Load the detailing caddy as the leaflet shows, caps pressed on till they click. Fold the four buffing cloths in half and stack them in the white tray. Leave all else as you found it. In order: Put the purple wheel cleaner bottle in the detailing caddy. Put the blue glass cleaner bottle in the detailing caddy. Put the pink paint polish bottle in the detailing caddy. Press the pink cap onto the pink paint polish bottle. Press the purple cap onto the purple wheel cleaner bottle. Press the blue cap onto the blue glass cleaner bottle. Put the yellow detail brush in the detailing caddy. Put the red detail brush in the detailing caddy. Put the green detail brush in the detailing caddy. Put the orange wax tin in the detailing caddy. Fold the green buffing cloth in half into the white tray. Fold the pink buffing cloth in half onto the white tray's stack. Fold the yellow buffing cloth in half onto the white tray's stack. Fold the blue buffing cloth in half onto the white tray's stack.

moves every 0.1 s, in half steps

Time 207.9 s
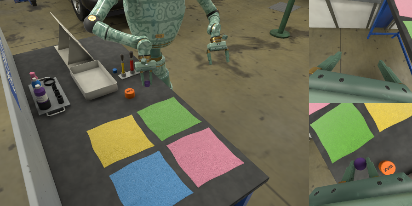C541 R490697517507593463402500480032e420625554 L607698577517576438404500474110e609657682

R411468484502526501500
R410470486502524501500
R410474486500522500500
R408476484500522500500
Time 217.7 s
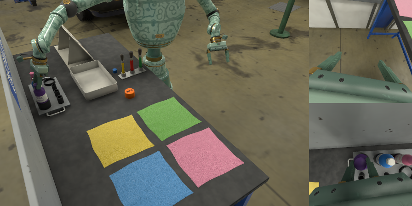C541 R350686496471592475434500575032e386612575 L607698577517576438404500474110e609657682

hold
R502500501501500498500
R502498501
R502494501
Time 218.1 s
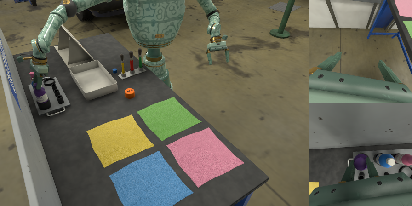C541 R350686496471593475434499575032e386612575 L607698577517576438404500474110e609657682

R502490501
R502490501
hold
hold
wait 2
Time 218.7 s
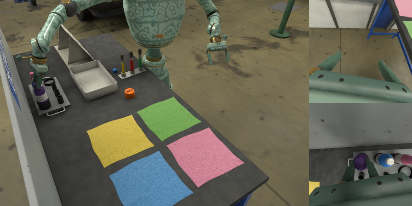C541 R350685496472593476434499575032e386612575 L607698577517576438404500474110e609657682

R502502501
R502506501500500500520
hold
hold
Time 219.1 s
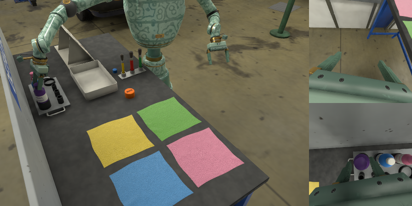C541 R350686496471593475434499575052e386612575 L607698577517576438404500474110e609657682

hold
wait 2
R500494500 L500494500
R500480500e501498506 L500480500e492488501
R500462500e504492508 L500464500e485476504
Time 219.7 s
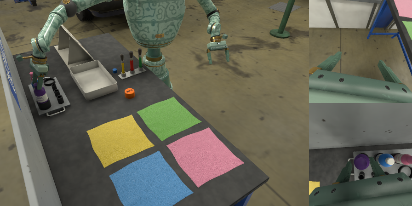C541 R351683495472593475434500575052e386612576 L607696576517576438404500474110e609656682

R498454503500500500500e504484508 L500456503e486468502
R499454502e505484506 L500454503e490468500
R500462500e508486503 L500460500e490468500
R500478500e513494499 L498476499e487474501
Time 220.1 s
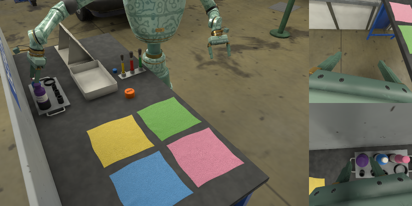C541 R350675496472593475433500575052e387608577 L607687577517576438404500474110e606649683

Re510506500 L500492500e490490500
hold
hold
hold
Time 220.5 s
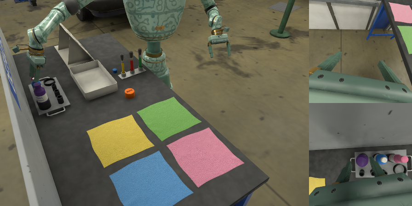C541 R350673496472593476433499575052e388609577 L607686577517576438404500474110e605648683

hold
R512498514
R529500528
R542502544500498500500
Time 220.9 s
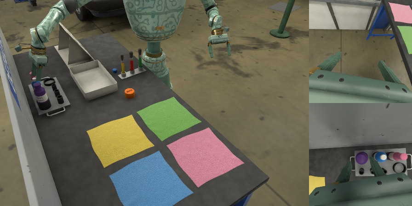C541 R353673498471593475434499575052e384608582 L607686577517576438404500474110e605648683

R553504557500496500500
R560508561500490500500
R558514563501482498500 L500500500
R557518562501480498500
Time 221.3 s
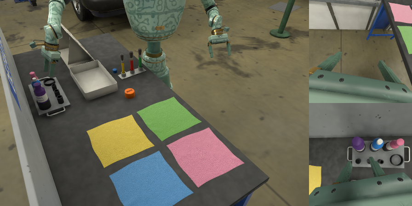C541 R365675511473592473428499569052e375599594 L607686577517576438404500473110e605648683

R556520564501480498500
R556522564501480498500
R554524565501480498500
R552524566501480498500
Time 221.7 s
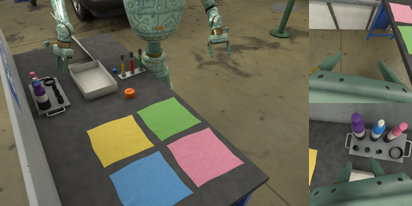C541 R377680525477592469419499558052e372589600 L607686577517576438404500473110e605648683

R553524564501478498500
R553524564501478498500
R553522564501478498500
R549520559500476500500
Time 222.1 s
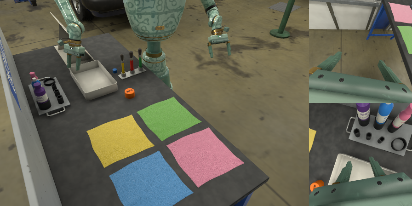C541 R388685539483593466410500544052e371583602 L607686577517576438404500473110e605648683

R545518554500472500500
R542516554501470498500
R539514552501472498500
R539514552500472500500
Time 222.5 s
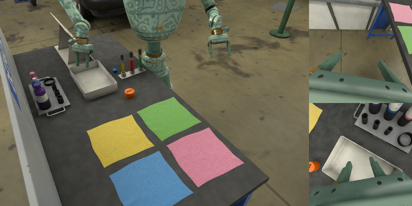C541 R397688550491593464403500524052e371581604 L607686577517576438404500473110e605648683

R538514551500472500500
R537514548500470500500
R537514548500470500500
R538514546500472500500
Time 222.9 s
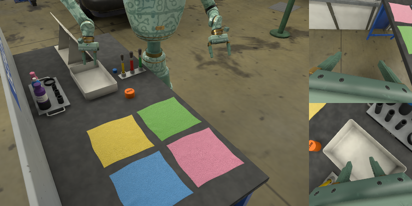C541 R406691561499593462400500502052e371581604 L607686577517576438404500473110e605648683

R540514548500472500500
R543516547500472500500
R545518547500472500500
R547518545500472500500
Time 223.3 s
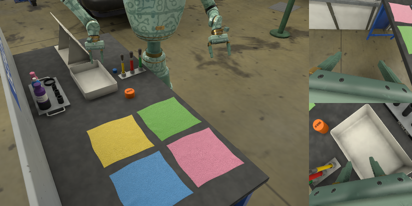C541 R415695572507593463402500480052e370585604 L607686577517576438404500473110e605648683

R550520547500470500500
R554522548500470500500
R559522549500472500500
R555528546502472501500
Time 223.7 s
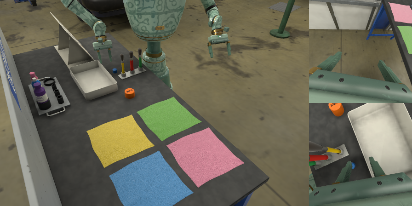C541 R427699582516592465409500459052e371594603 L607686577517576438404500473110e605648683

R550534540502474501500
R536542525500484500500
R521548515
R511542508
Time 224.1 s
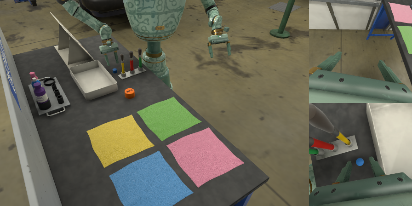C541 R435709588520593468415500448052e373606604 L607686577517576438404500473110e605648683

R505530503
R502516501
hold
hold
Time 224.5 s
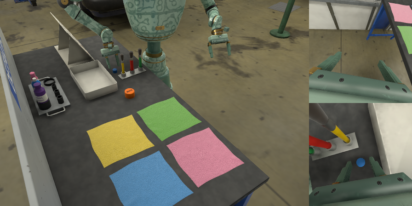C541 R436713589520593468415500448052e374610604 L607686577517576438404500473110e605648683

R500510500
R502524501
R500530503
R500530503
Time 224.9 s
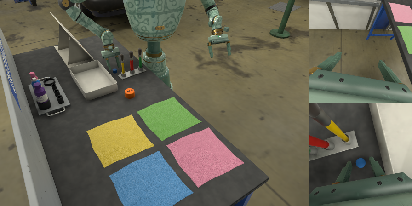C541 R436717589520593468415500448052e375614604 L607686577517576438404500473110e605648683

R500528503
R502526501
R500516500
hold
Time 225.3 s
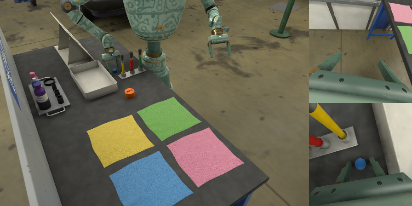C541 R436722589520593468415500448052e376618605 L607686577517576438404500473110e605648683

hold
hold
R497502500500498500460
R497502500500498500460
R499502502502500501460
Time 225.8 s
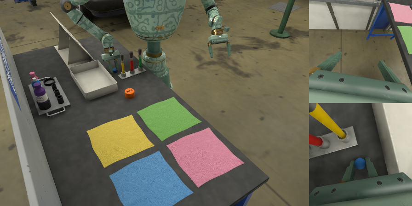C541 R436722589520593468415500447028e376617605 L607686577517576438404500473110e605648683

R502502501502500501490
R502502501500500500490
R502502501500500500490
hold
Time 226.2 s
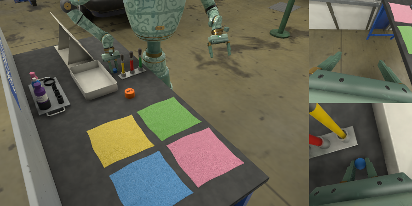C541 R436722589520593468415500447028e376617605 L607686577517576438404500473110e605648683

hold
hold
hold
R500482500
R498458499
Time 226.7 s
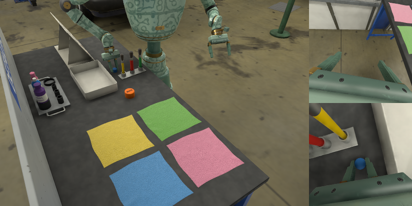C541 R436721589520593469415500447028e376616605 L607686577517576438404500473110e605648683

R493436495
R489422492
R479422485498506499500
R466434476498512499500
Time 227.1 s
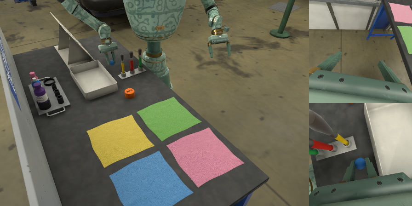C541 R432704587519593468414500450028e372603604 L607686577517576438404500473110e605648683

R452450464500518500500
R442464454500526500500
R435472450500530500500
R434478448500530500500
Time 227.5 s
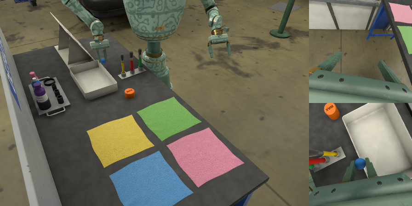C541 R421697578513593465406500465028e371588603 L607686577517576438404500473110e605648683

R437480451500530500500
R440480453500530500500
R442480457500530500500e499472512
R444482458499530502500
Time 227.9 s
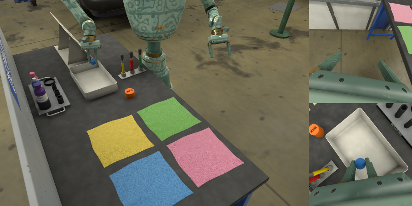C541 R406692567504593463401500490028e371580605 L607686577517576438404500473110e605648683

R447482458499530502500
R448482459500530500500
R448482459498530499500
R450484460500530500500
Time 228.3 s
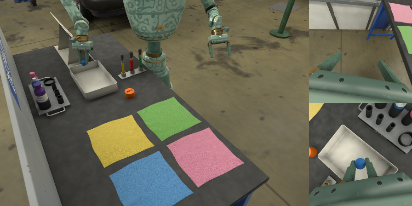C541 R395689557495593463401500513028e371576605 L607686577517576438404500473110e605648683

R450486463500530500500
R449486462500530500500
R448486459500530500500
R448486459500530500500
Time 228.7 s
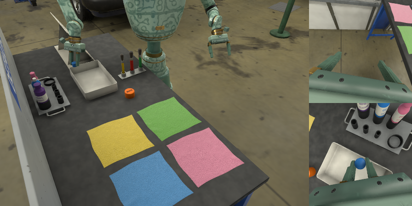C541 R384686548487593465407500535028e371575605 L607686577517576438404500473110e605648683

R448486459500530500500
R447486458499530502500
R442488454499530502500
R440488453500530500500
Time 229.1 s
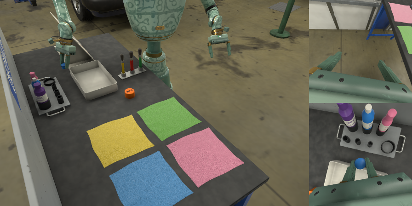C541 R371683539479593469417500556028e371577603 L607686577517576438404500473110e605648683

R437488451500530500500
R435488450500530500500
R435486447500530500500
R435486447499528502500
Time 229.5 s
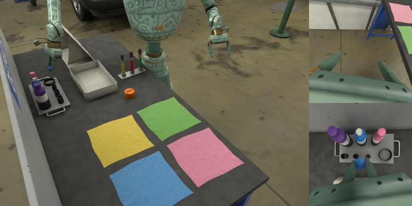C541 R357681527473593475431500573028e371586601 L607686577517576438404500473110e605648683

R430490446499530502500
R429494448499528502500
R438502456499518502500
R448508466
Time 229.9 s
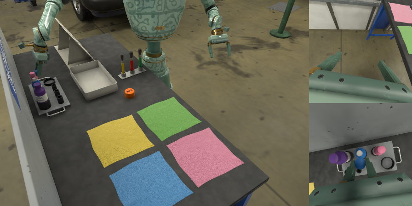C541 R344681517470593479444500583028e375601595 L607686577517576438404500474110e605648683

R460510474
R473510483
R484506491
hold
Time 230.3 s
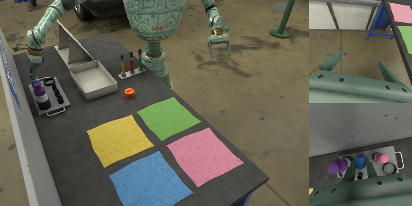C541 R339682514469593479444500583028e379608590 L607686577517576438404500473110e605648683

hold
R500498500500500500500
hold
hold
hold
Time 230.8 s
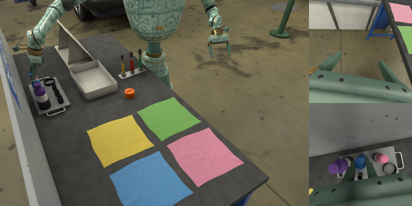C541 R339682514469593479444500583028e379609590 L607686577517576438404500473110e605648683

hold
R502500501
R503502500
hold
R502502501
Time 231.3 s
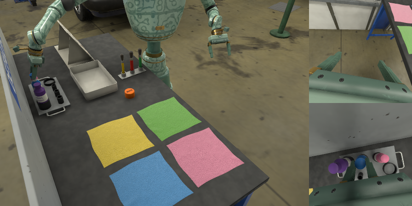C541 R339683514469593479444500583028e379609590 L607686577517576438404500473110e605648683

R499504502
R500504500
R500504500
R500504500
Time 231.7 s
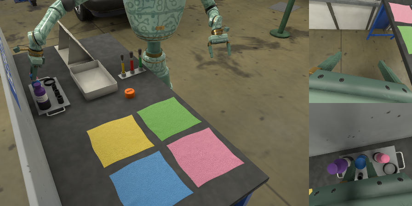C541 R339684514469593479444500583028e380609590 L607686577517576438404500473110e605648683

R502504501
R502502501
R500504500
R500504500
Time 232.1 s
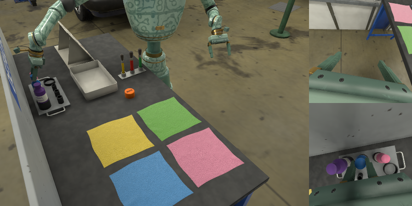C541 R339685514469593479444500583028e380610589 L607686577517576438404500473110e605648683

R500504500
R499504502
R500504500
R500504500
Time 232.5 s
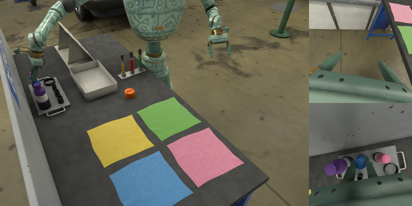C541 R339686514469593479444500583028e380611589 L607686577517576438404500473110e605648683

R500504500
hold
R500502500
R500504500
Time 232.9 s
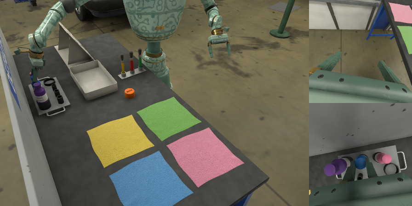C541 R339687514469593479444500583028e381611589 L607686577517576438404500473110e605648683

R500504500
R499504502
R500504503
R502506501
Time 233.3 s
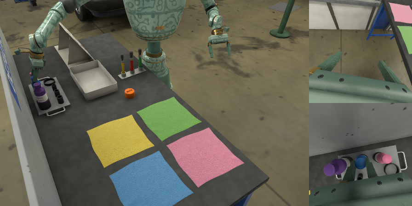C541 R339687514469593479444500583028e381612589 L607686577517576438404500473110e605648683

R500508500
R500500500500500500500
hold
hold
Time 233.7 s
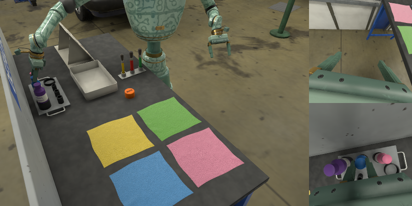C541 R339687514469592479444500583028e381611589 L607686577517576438404500473110e605648683

hold
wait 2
R500500500501500498500
R500502500
hold
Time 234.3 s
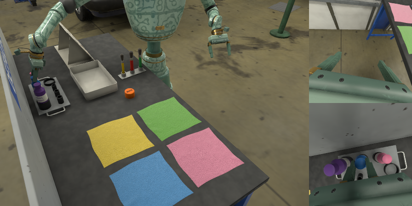C541 R339687514469593479444500583028e381612589 L607686577517576438404500473110e605648683

R500504500
R499506502
hold
R500508500
hold
R502510501
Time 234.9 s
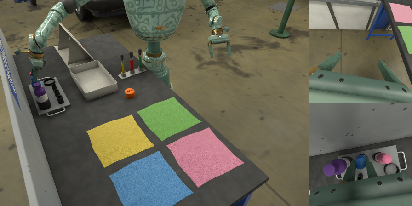C541 R339687514469593479444500583028e381612588 L607686577517576438404500473110e605648683

hold
R500512500
R500514500
hold
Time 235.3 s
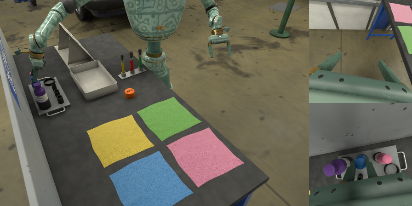C541 R339687514468592479444500583028e381612588 L607686577517576438404500473110e605648683

R500516500
hold
R502518501
hold
R500520500
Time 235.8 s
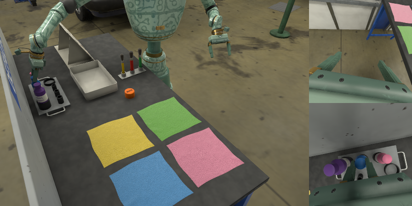C541 R339687514468592478444500583028e381612588 L607686577517576438404500473110e605648683

R500522500
hold
R502524501
hold
